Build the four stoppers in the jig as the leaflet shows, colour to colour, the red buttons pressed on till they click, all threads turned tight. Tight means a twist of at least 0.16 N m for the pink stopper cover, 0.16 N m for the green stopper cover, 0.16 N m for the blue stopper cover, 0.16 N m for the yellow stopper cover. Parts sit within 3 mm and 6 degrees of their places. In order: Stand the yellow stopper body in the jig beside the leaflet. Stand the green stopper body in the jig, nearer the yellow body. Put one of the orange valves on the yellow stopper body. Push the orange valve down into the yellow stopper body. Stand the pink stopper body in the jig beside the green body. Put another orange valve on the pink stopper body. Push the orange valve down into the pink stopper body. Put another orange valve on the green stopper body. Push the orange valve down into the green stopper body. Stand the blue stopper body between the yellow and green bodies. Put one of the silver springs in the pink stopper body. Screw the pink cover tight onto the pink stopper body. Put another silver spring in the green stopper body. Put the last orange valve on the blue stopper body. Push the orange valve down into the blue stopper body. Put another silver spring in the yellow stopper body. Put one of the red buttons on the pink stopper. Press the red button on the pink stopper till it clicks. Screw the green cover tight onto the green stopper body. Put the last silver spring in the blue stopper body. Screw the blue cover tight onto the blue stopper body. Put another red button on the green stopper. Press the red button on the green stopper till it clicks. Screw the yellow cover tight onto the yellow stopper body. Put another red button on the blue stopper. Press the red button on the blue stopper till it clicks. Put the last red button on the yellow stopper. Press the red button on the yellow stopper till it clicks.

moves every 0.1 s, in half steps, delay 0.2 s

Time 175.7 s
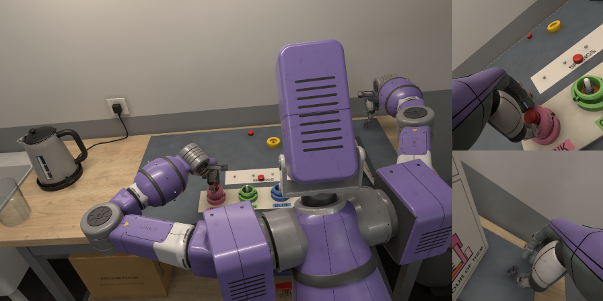C536 R621702545500600500513500599024t515527624i524566626m506566625r490540566e614649447 L466697459500600500490500401027t515475625i524433625m506432626r490459560e411652380

L500474508
L503478518r500500501e505488516
L503488526e509488524
L504496530
L501504522
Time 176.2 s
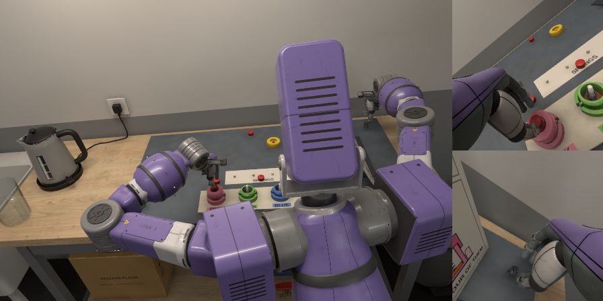C536 R621702545500600500513500599024t515527624i524566626m506566625r490540566e614649447 L466693461500600500490500401028t515475625i524432625m506432626r490460566e412650382

L501512510
L500512502
L500512500
L500512498
L500512500
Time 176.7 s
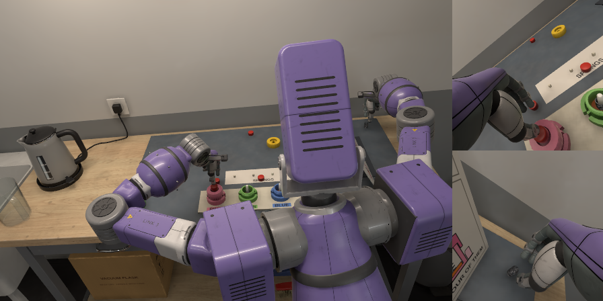C536 R621702545500600500513500599024t515527624i524566626m506566625r490540566e614649447 L466694466500600499490499401028t515475625i524432625m506432626r490460566e413650386

L500518500
L498522500t501500500
L498524500
hold
hold
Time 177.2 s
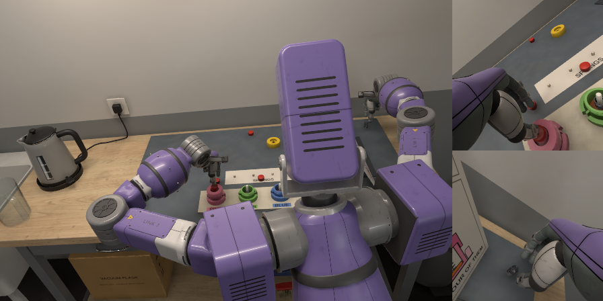C536 R621701545500600500513500599024t515527624i524566626m506566625r490540566e614649447 L467695466500600500490500401028t515475624i524432625m506432626r490460566e413650386

hold
L494498498t501504501i500496500m500496500
L486480497502498500500t501511501i500490500m500491500
L462468498504492500500t500517500i500486500m500486499
L434472495502486500500i500487500m500487500
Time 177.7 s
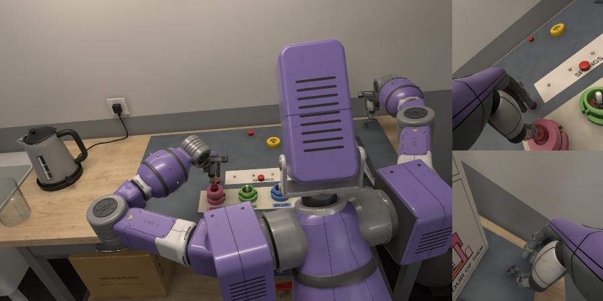C536 R621702545500600500513500599024t515527624i524566626m506566625r490540566e614649447 L466695465500600498490498401029t515475624i524431625m506431626r490460566e413650386

L408486493500482500500m500492500
L391500492500480500500e485496447
L385510492500478500500e487498447
L385514492500476500500t500494500i500503500m500503500e489502450
L381518492500476502500t500488500i500509500m500509500
